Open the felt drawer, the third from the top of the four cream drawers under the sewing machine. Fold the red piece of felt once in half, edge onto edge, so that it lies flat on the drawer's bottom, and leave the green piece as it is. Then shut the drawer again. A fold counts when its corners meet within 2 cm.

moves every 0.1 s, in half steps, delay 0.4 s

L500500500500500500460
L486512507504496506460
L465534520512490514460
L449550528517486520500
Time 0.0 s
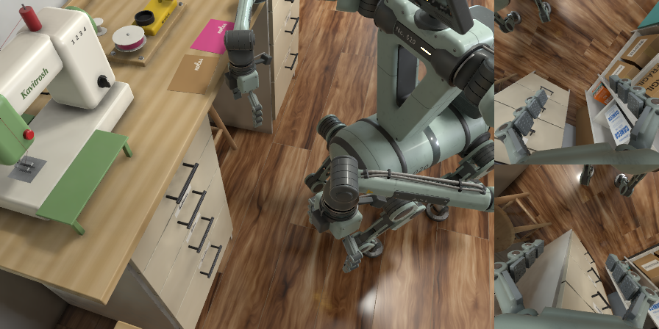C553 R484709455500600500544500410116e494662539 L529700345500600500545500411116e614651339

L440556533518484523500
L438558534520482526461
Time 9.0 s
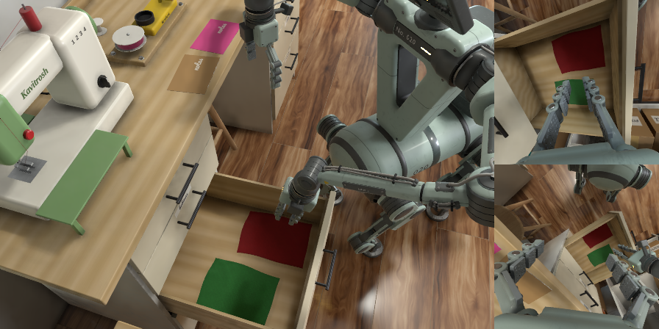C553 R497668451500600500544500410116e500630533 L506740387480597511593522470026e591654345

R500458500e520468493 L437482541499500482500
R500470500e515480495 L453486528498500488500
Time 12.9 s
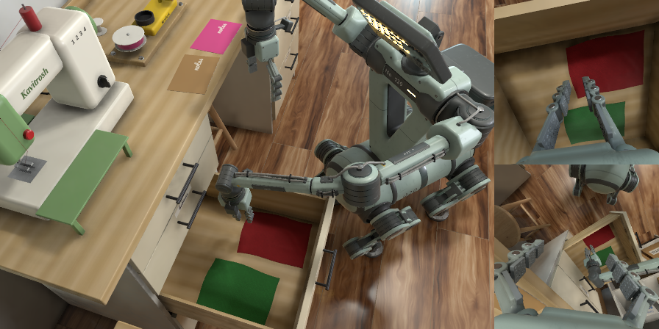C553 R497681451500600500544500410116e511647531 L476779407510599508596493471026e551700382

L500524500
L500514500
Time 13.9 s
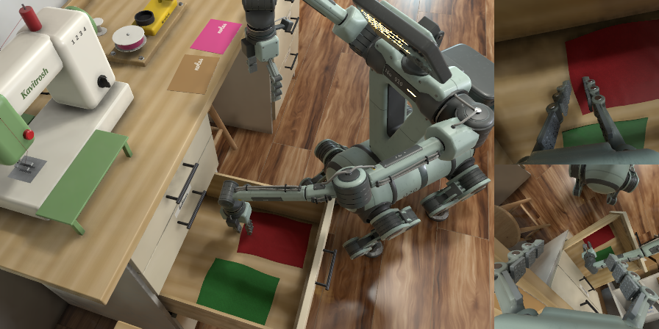C553 R497681451500600500544500410116e511647531 L475798407509599507596493472026e548711387

L500504500500500500493
hold
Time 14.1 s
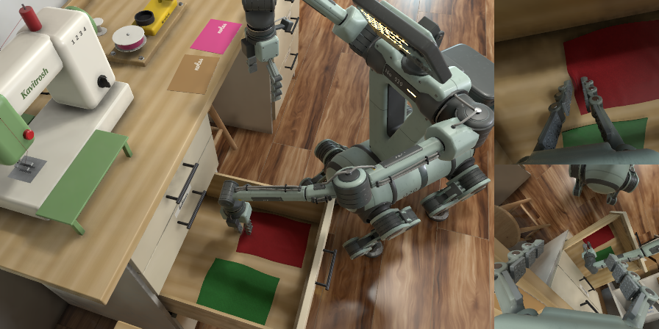C553 R497681451500600500544500410116e511647531 L475798407509599506596493472016e548711387

hold
hold
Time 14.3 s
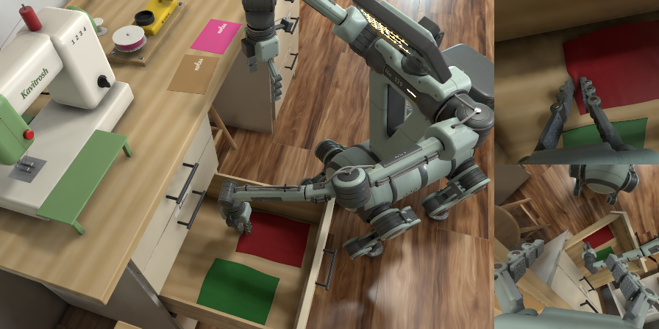C553 R497681451500600500544500410116e511647531 L475798407510599507596492472016e548711388

L502502501502500501490
hold
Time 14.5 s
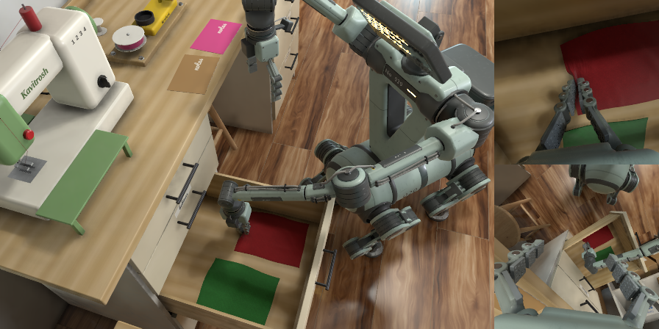C553 R497681451500600500544500410116e511647531 L475798407510599506596492472007e548711388

L500502500
hold
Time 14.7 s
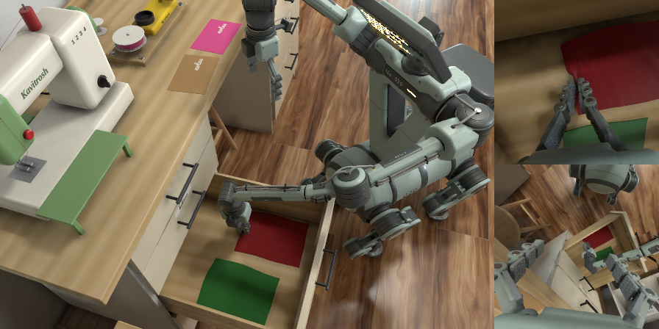C553 R497681451500600500544500410116e511647531 L475798407510599506596492472007e548711388

hold
hold
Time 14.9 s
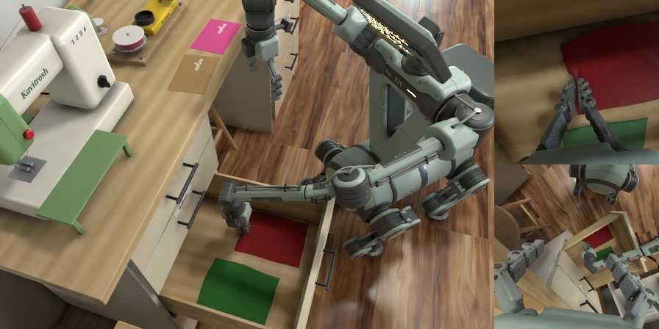C553 R497681451500600500544500410116e511647531 L475798407510599507596493472004e548711387

L510474498499500497500
L519446495498502495500
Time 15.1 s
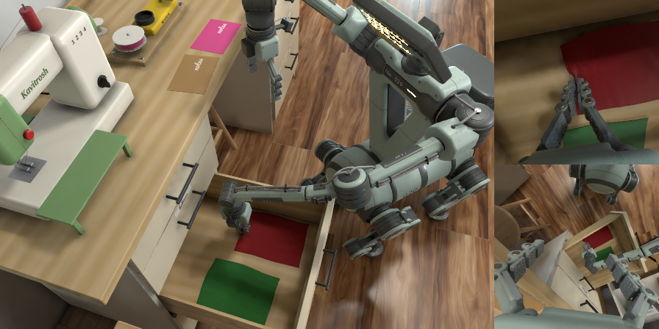C553 R497681451500600500544500410116e511647531 L475798407509599507596493472003e548711387

L530430491497502492500e515446469
Re501500498 L539434490498500490500e515446469
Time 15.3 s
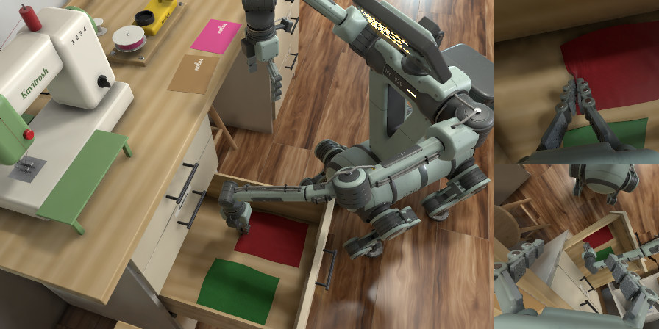C553 R497681451500600500544500410116e511647531 L475798407510599507596493472003e548711387

L552446485497500486500
L564460482496502483500
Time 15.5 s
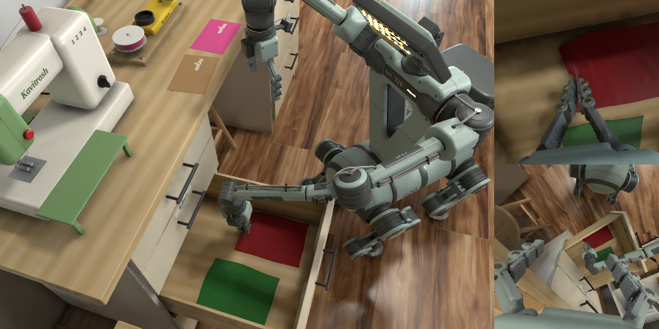C553 R497681451500600500544500410116e511647531 L476794407511599506595491471003e549710386

L561474485496502483500
L549482486497500486500
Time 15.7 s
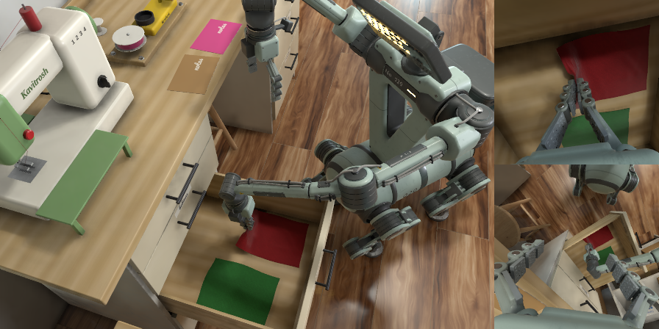C553 R497681451500600500544500410116e511647531 L480786406513599505595489471003e550704383

L529490493
L510496498
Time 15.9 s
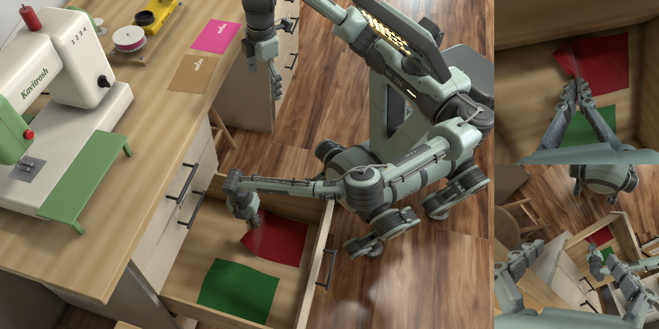C553 R497681451500600500544500410116e511647530 L484782404517599504595485471003e552699379

hold
hold
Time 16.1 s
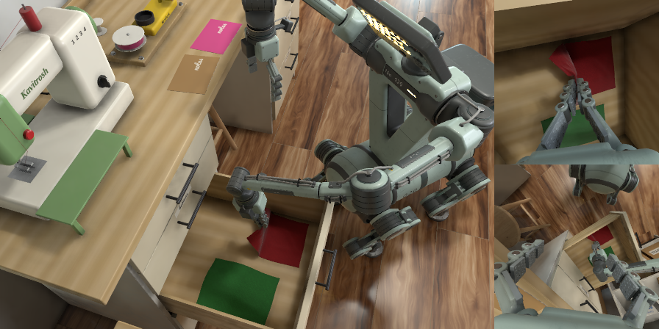C553 R497681451500600500544500410116e511647530 L492779402523597502593478470003e555696375

hold
L528508490497502488500
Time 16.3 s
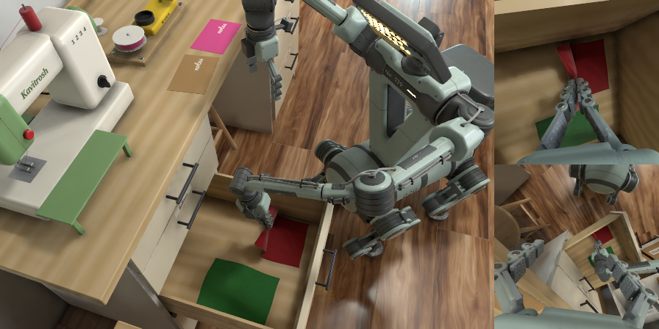C553 R497681451500600500544500410116e511647531 L494778401525597501593477471003e556695373

L556518480492504477500
L567530476493504475500e505508493
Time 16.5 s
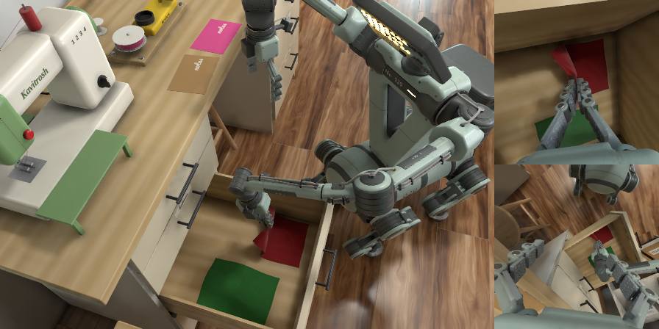C553 R497681451500600500544500410116e511647530 L494778401525597501593476471003e556695373

L564536477495504481500
L548536484498502488500
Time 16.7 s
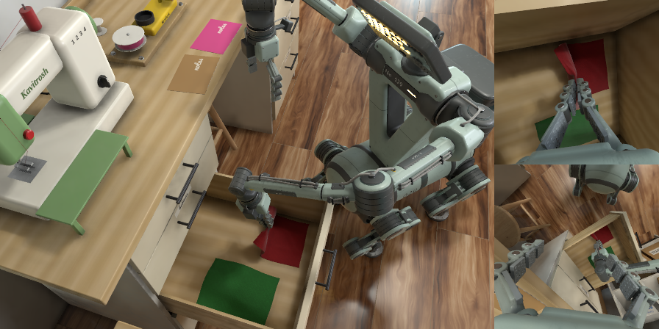C553 R497681451500600500544500410116e511647530 L495778401526596501592475471003e556695373

L533530490
L516518494
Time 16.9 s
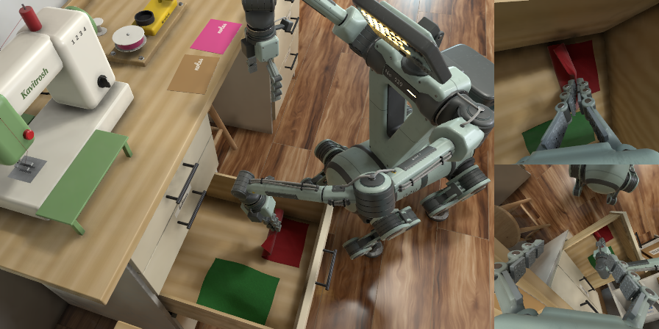C553 R497681451500600500544500410116e511647531 L502780398535594497589466470003e557696372

L505506498
hold
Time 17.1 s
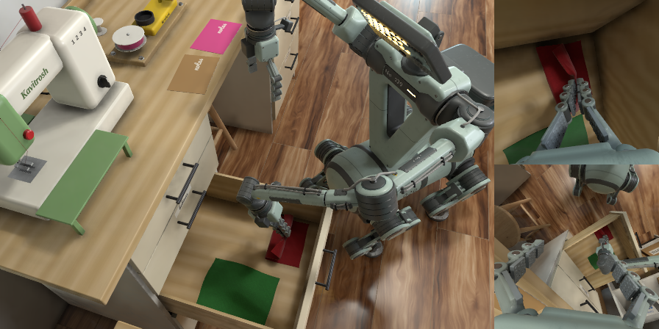C553 R497681451500600500544500410116e511647531 L509785396540591496587460469003e558697371

hold
L498500499498500499527
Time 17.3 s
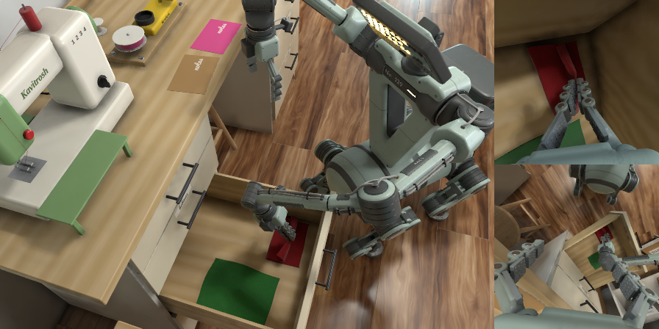C553 R497681451500600500544500410116e511647531 L511787395541591496586459469003e559699369

hold
hold
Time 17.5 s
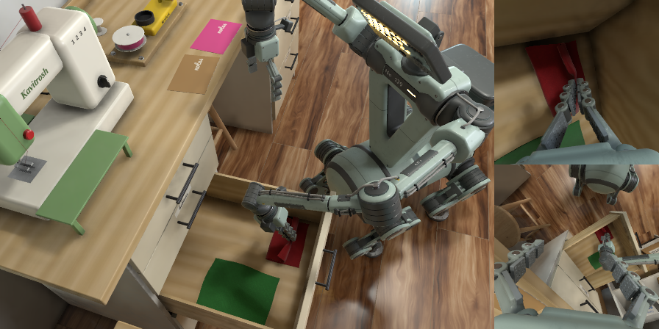C553 R497681451500600500544500410116e511647531 L512788395541591496586459470003e559699368

hold
hold
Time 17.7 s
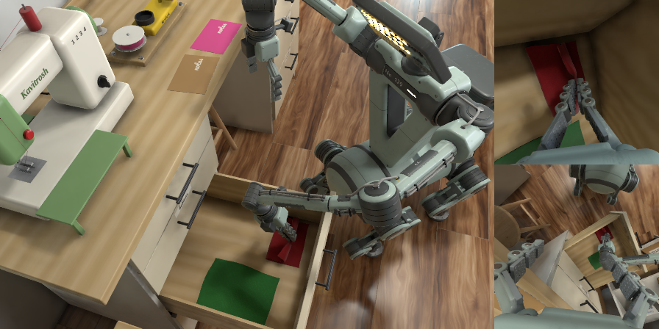C553 R497681451500600500544500410116e511647531 L512788395541591496586459470003e559699368

hold
hold
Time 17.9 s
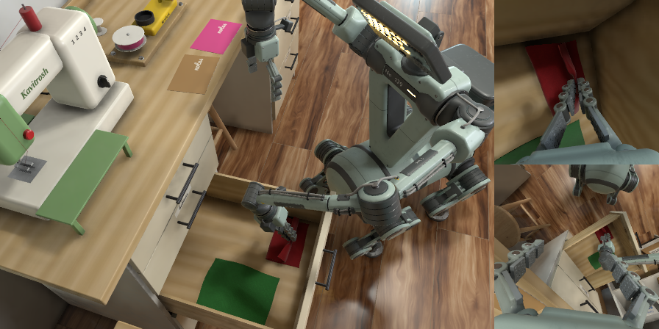C553 R497681451500600500544500410116e511647531 L512788395541591495586459470007e559699369

hold
L502476490505500515470
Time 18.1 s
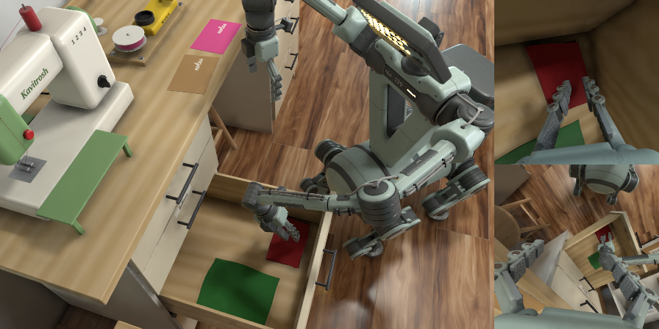C553 R497681451500600500544500410116e511647531 L512788395542591495586459470031e559699369

L504452480506500531500
L506442475509500536500e579448431
L506444476509498536500e585452438
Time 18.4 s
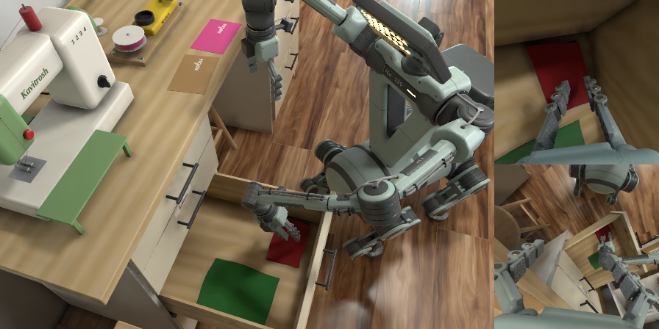C553 R497681451500600500544500410116e511647531 L512788395542591495586459470030e559699369

L506444476509498536500
L506442476509500534500
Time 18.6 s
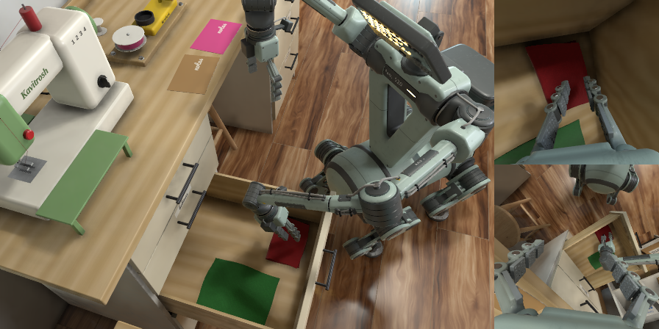C553 R497681451500600500544500410116e511647530 L512786394538592496588463469030e562697366

L506442476509500534500
L504444476509498534500
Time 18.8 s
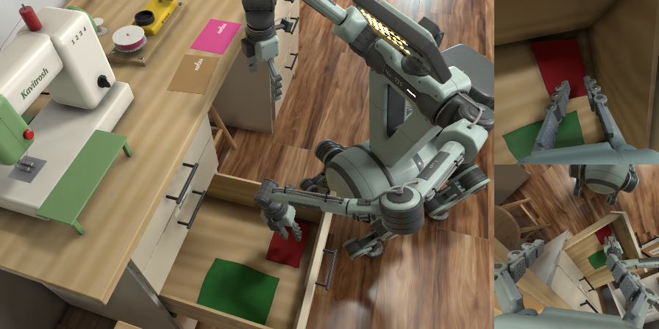C553 R497681451500600500544500410116e511647531 L512781392527596498591473469030e570691358

L506444475509498534500
L506442475509500536500
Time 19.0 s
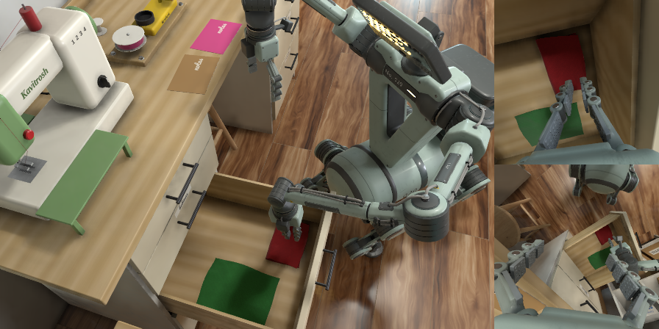C553 R497681451500600500544500410116e511648531 L513775389513599502594488469016e580687351

L506444476507500535500e592504478
L506446475507498535500e591506484
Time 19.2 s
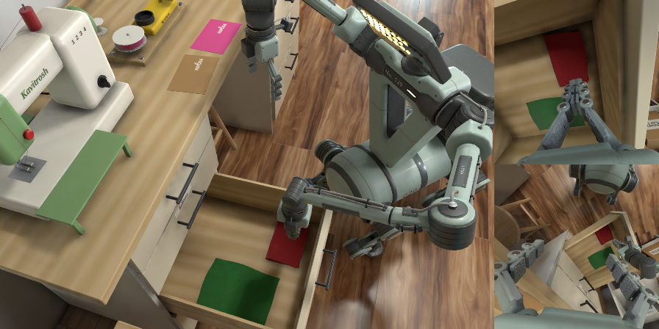C553 R497681451500600500544500410116e511648530 L514767386496600506595506468000e590685346

L513452475509498534500
L521458472509500534500
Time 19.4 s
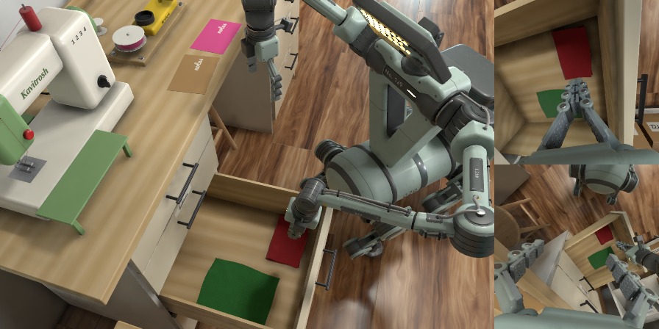C553 R497681451500600500544500410116e511648530 L514761383482598510593520470000e601685342

L538464462507500534500
L560472451508500532500
